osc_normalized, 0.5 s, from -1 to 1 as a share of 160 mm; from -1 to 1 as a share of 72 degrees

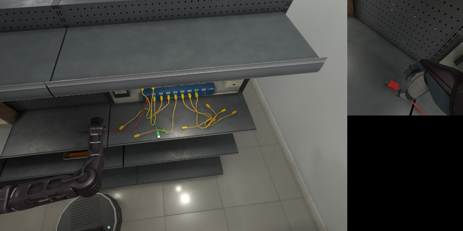R 407 -436 1097, 7 26 -96, 100 0 7, 29, tips 13 18 104, 17 60 105, 4 61 105, -11 61 102, -23 63 91. Base. Camera -145 -757 2001, 48 -13 -87, -28 -96 -1

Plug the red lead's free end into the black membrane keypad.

[0.011, 0.090, -0.153, 0.001, 0.000, 0.014, 0.26, 0.000, 0.000, 0.000, 0.000, 0.000, 0.000, 0.000, 0.000, 0.000, 0.000, 0.000, 0.000, 0.000, 0.000, 0.000, 0.000, 0.000, 0.000]
